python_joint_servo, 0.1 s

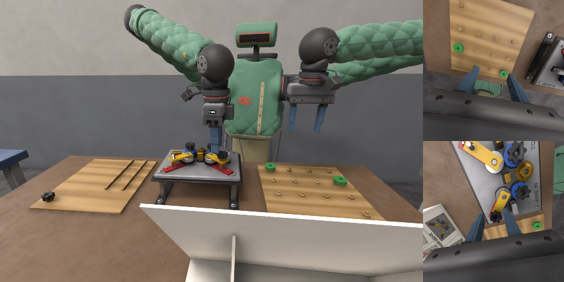R joints 128 24 -127 95 124 -70 141, 807 -61 155, 1 1 -100, -100 -4 -1, 39. L joints 123 44 -110 110 -68 86 69, 707 173 189, 0 0 -100, 14 -99 0, 60. Torso joints 533. Camera 1300 45 376, -90 -22 -38, -23 97 -1
right.servo_j([2.238, 0.416, -2.218, 1.654, 2.170, -1.218, 2.463])
right.gripper.move(0.039)
left.servo_j([2.142, 0.765, -1.922, 1.923, -1.182, 1.493, 1.213])
left.gripper.move(0.060)
torso.move(0.533)

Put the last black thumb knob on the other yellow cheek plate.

right.servo_j([2.223, 0.485, -2.203, 1.633, 2.141, -1.268, 2.173])
left.servo_j([2.143, 0.764, -1.921, 1.922, -1.181, 1.493, 1.212])
